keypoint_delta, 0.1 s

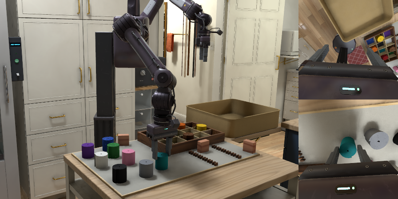R 52 456 1162, 0 100 1, -83 0 -56, 51. L 300 150 1818, 0 100 0, 2 0 -100, 110. Base. Camera 523, 0 21 98, 100 -1 0

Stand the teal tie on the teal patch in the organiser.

R502473505493499493509499505 L500500500500500500500500500 B500500500
